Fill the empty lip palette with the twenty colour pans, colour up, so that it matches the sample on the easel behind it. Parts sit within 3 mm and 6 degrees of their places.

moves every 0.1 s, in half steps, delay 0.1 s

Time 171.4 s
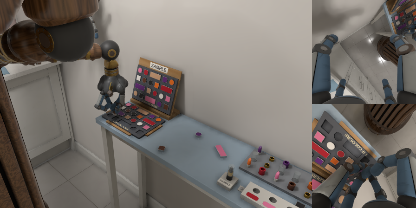C531 R451665510501600500425500566007t500491679i534500632m500517678r517500649e363580457 L402596578500600500589500455195t500610679i610500679m500390679r390500679e302526553

R472508515e493498491
R483508508
R492508503
R496504500
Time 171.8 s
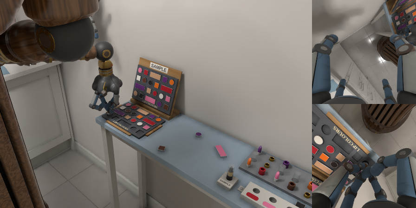C531 R446667513500600500425500566007t500491679i534500632m500517678r517500649e361579454 L403596578500600500589500455195t500610679i610500679m500390679r390500679e302526553

hold
hold
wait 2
R502504498
R502506498
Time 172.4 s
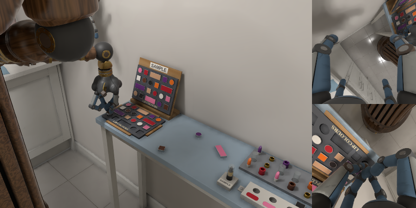C531 R445668513500600500425500566007t500491679i534500632m500517678r517500649e361579454 L402596578500600500589500455195t500610679i610500679m500390679r390500679e302526553

R502508498
R500510498
R500510496
R500508496
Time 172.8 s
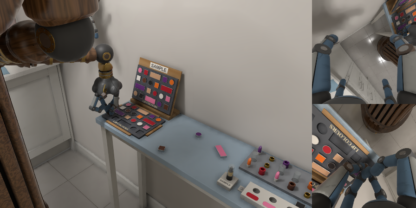C531 R445670513500600500425500566007t500491679i534500632m500517678r517500649e361580454 L403596578500600500589500455195t500610679i610500679m500390679r390500679e302526553

hold
hold
Rt500496500m500503500
hold
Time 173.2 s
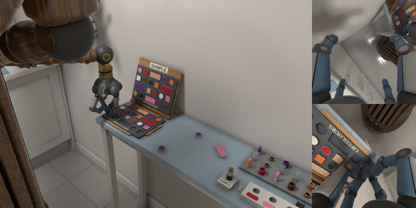C531 R445671513500600500425500566007t500491679i534500632m500518678r517500649e361580454 L402596578500600500589500455195t500610679i610500679m500390679r390500679e302526553

Rt500495500
Rt500495501m500503500
R502500498t500495501m500503500
Rt500495501
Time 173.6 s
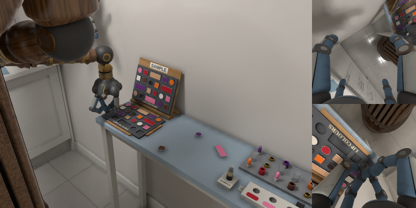C531 R445671513500600500425500566015t500486678i534500632m500521678r517500649e361580454 L402596578500600500589500455195t500610679i610500679m500390679r390500679e302526553

Rt500495500
Rt500495500
Rt500495500
Rm500500501
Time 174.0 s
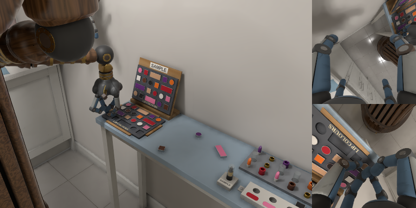C531 R446671513500600500425500566023t500480679i534500632m500523678r517500649e362581454 L403596578500600500589500455195t500610679i610500679m500390679r390500679e302526553

hold
Rm500499501
R500496498
R500490498
R502480496
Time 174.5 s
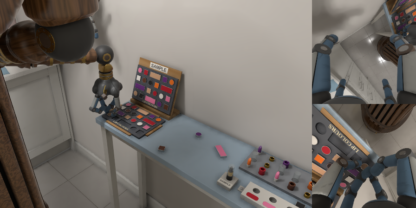C531 R446671513500600500425500566025t500478679i534500632m500523679r517500649e362580454 L403596578500600500589500455195t500610679i610500679m500390679r390500679e302526553

R507466493
R514454487
R525444479e504502504
R538438468e507510507
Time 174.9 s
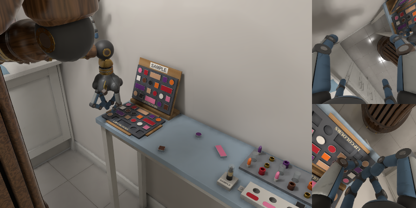C531 R447664512500600501425500566025t500478679i534500632m500522679r517500649e361577455 L402596578500600500589500455195t500610679i610500679m500390679r390500679e302526553

R558442454500500500500e514502522
R573450442500500498500e524498535
R582468437e535510542
R586484433500500500500e545520547
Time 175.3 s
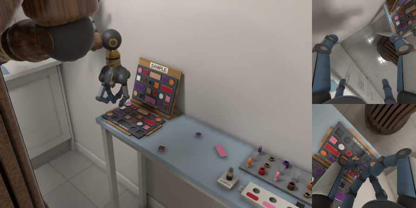C531 R459651503501600501424500566025t500478679i534500632m500522679r517500649e364578459 L402596578500600500589500455195t500610679i610500679m500390679r390500679e302526553

R588492432e553526550
R588498432500500498500e559530549
R588500432e567534550
R586500431502500498500e575534551
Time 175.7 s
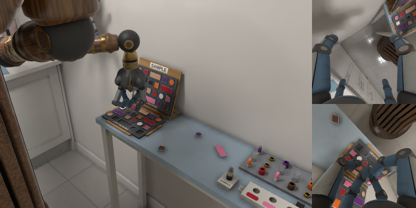C531 R478649489501600502424500565025t500478679i534500632m500522679r517500649e375583470 L403596578500600500589500455195t500610679i610500679m500390679r390500679e301525553

R586500431e583536550
R588500432500500498500e591530551
R588500432e596514555
R586500433500500498500e604490562
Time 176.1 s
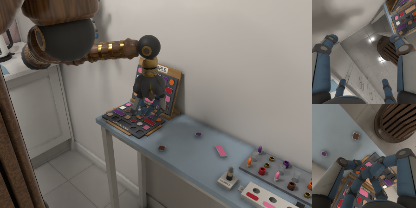C531 R498649474502600503424500565025t500478679i534500632m500522679r517500649e394590482 L402596578500600500589500455195t500610679i610500679m500390679r390500679e301525553

R586500431e612482561
R586498431500500498500
R588498432
R588500432500500496500e619530512
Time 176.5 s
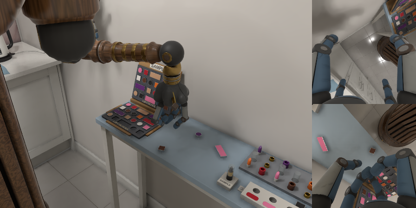C531 R517649460502600504424499565025t500478679i534500632m500522679r517500649e420589495 L403596578500600500589500455195t500610679i610500679m500390679r390500679e301526553

R586500431502500496500e621506516
R584500431e627480518
R586500433e631464515
R586500433500500498500e628464507
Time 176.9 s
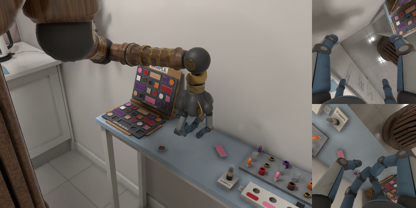C531 R537649445503600505424499565025t500478679i534500632m500522679r517500649e450590499 L403596578500600500589500455195t500610679i610500679m500390679r390500679e301526553

R586498433
R588498432500500496500
R588500432
R586500433500500496500
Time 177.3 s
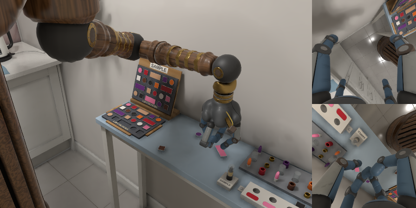C531 R557649431504600506424499564025t500478679i534500632m500522679r517500649e479586497 L403596578500600500589500455195t500610679i610500679m500390679r390500679e301526553

R586500433e596508455
R586498433e592506450
R586498433500500496500e588500448
R586500435502500496500e585496443
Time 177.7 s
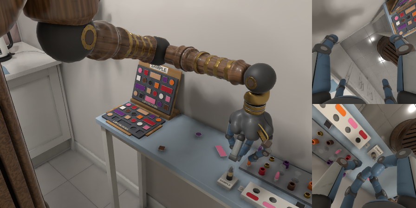C531 R576649416504600506423499564025t500478679i534500632m500522679r517500649e503587487 L403596578500600500589500455195t500610679i610500679m500390679r390500679e301526553

R586502435e581494441
R586506435500500496500e575494438
R584516437e568498435
R579528443500500496500e560502434
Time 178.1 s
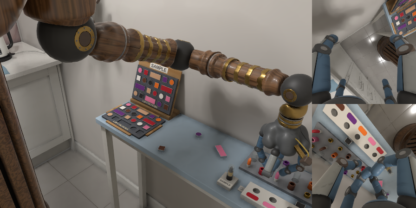C531 R596650401505600507423499564025t500478679i534500632m500522679r517500649e523585472 L403596578500600500589500455195t500610679i610500679m500390679r390500679e301526553

R566540453e545510443
R550546463500500496500
R531542479
R515534492
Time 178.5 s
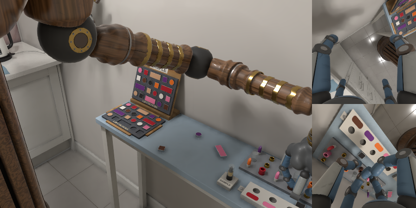C531 R611659390505600508423499564025t500478679i534500632m500522679r517500649e535587458 L403596578500600500589500455195t500610679i610500679m500390679r390500679e301526553

R504522500
R498512502
R498504502
hold
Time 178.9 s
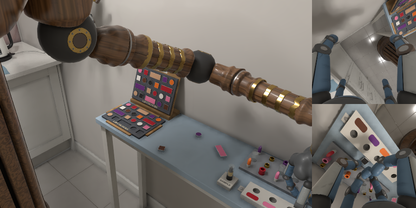C531 R613664389506599508423500564025t500478679i534500632m500522679r517500649e535589456 L403596578500600500589500455195t500610679i610500679m500390679r390500679e301526553

hold
hold
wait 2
R496498502
hold
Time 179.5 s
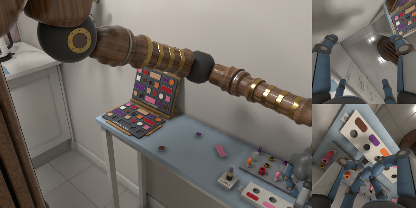C531 R613665389507599508423500564025t500478679i534500632m500522679r517500649e535589456 L403596578500600500589500455195t500610679i610500679m500390679r390500679e301526553

hold
hold
R498508498
R498520496
R498526496
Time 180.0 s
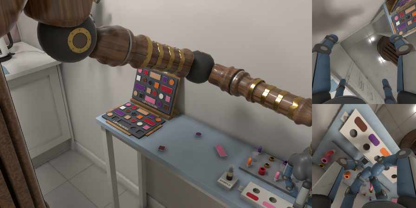C531 R613666389507599508423500564025t500478679i534500632m500522679r517500649e535589456 L403596578500600500589500455195t500610679i610500679m500390679r390500679e301526553

R498524498
R496518498
R498512498
hold
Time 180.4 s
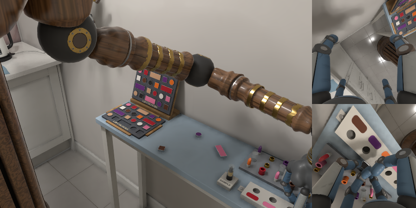C531 R613671389506599508423500564025t500478679i534500632m500522679r517500649e535592455 L403596578500600500589500455195t500610679i610500679m500390679r390500679e301526553

hold
hold
Rt500506499m500495499
Rm500494497
Rt500506499m500493497
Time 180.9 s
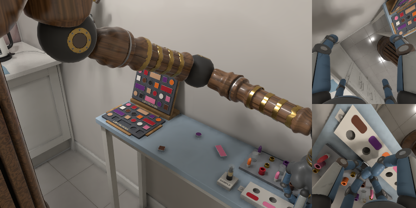C531 R613672389507599508423500564023t500479679i534500632m500521679r517500649e535592455 L403596578500600500589500455195t500610679i610500679m500390679r390500679e301526553

Rt500506499m500494497
Rt500506499m500495498
Rt500506499m500495498
Rt500506499m500495498
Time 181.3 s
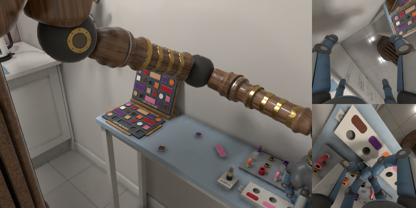C531 R613672389507599508423500564009t500487678i534500632m500515676r517500649e535592455 L403596578500600500589500455195t500610679i610500679m500390679r390500679e301526553

hold
R496500500t500507498
Rt500508497
Rm500493496
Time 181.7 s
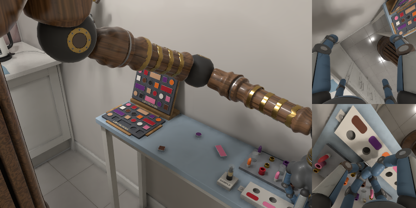C531 R613672388507599508423500564008t500489679i534500632m500516677r517500649e534592455 L403596578500600500589500455195t500610679i610500679m500390679r390500679e301526553

hold
hold
Re493520493
Re487534490
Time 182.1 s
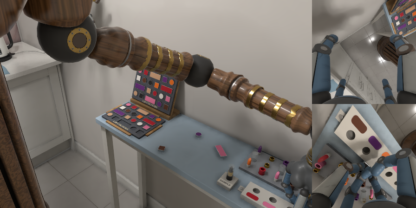C531 R613672388507599508423500564007t500490679i534500632m500517678r517500649e534592455 L403596578500600500589500455195t500610679i610500679m500390679r390500679e301526553

Re485534490
Re487532488
R498498500
R498494500
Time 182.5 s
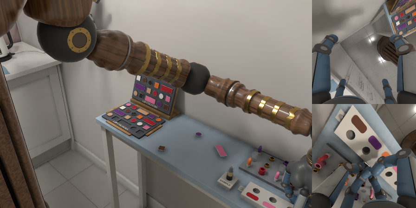C531 R613672389507599508423500564007t500491679i534500632m500518678r517500649e532599452 L403596578500600500589500455195t500610679i610500679m500390679r390500679e301526553

R498490500
R498484498
R496476500e500498502
R494468501
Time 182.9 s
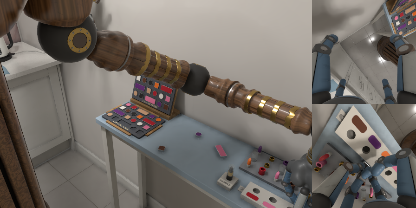C531 R613670389507599508423500564007t500491679i534500632m500517678r517500649e532599453 L403596578500600500589500455195t500610679i610500679m500390679r390500679e301526553

R489456505
R485444510
R472438517
R461434528
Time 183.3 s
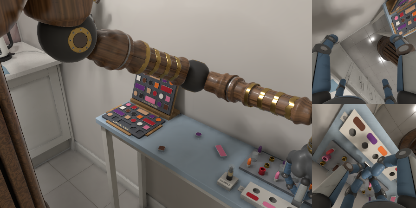C531 R611661390507599508423500564007t500491679i534500632m500517678r517500649e531596455 L403596578500600500589500455195t500610679i610500679m500390679r390500679e301526553

R445436538e463506542
R432444549e448516546
R423460556e439512556
R419478561e431510559
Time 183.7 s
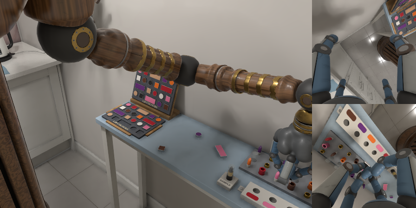C531 R600647398507599508423501564007t500491679i534500632m500517678r517500649e523596465 L403596578500600500589500455195t500610679i610500679m500390679r390500679e301526553

R417492561502500502500e421514557
R414496563e415514555
R414500563e410514552
R416502563e406512548
